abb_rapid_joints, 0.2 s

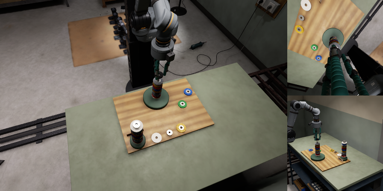R joints 40 -40 13 110 -18 67 -3, 493 -102 264, 1 0 -100, -27 -96 0, 45. Torso joints 806. Base. Camera 1012 -372 914, -53 19 -83, 33 94 0
MoveAbsJ [40.2,-40.1,12.6,110.3,-18.2,66.6,-2.9], vmax, fine, tool0;
g_MoveTo 44.5;
Set_torso [806.4];
Set_base [0.0,0.0,0.0];

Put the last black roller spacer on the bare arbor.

MoveAbsJ [40.4,-40.2,13.0,110.8,-17.8,65.4,-3.3], vmax, fine, tool0;
g_MoveTo 38.8;
